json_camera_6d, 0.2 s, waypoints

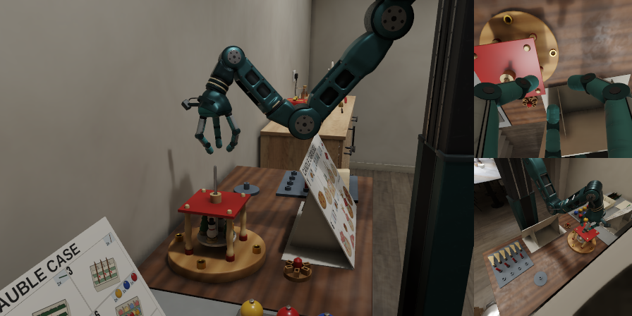R -50 -33 1204, 10 94 32, 82 -26 52, 43, tips 0 -30 152, 26 15 152, -26 15 152. Base. Camera 612, -1 -96 -29
{"arm": {"position": [-0.050, -0.033, 1.204], "rotation": [-0.570, -0.206, 0.796, 0.816, -0.259, 0.517], "gripper": 0.043, "thumb": [0.000, -0.030, 0.152], "index": [0.026, 0.015, 0.152], "middle": [-0.026, 0.015, 0.152]}, "base": [0.000, 0.000, 0.000]}

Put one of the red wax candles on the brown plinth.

{"arm": {"position": [-0.040, -0.040, 1.261], "rotation": [-0.502, -0.209, 0.839, 0.852, -0.282, 0.440], "gripper": 0.043, "thumb": [0.000, -0.030, 0.152], "index": [0.026, 0.016, 0.152], "middle": [-0.025, 0.015, 0.152]}, "base": [0.000, 0.000, 0.000]}
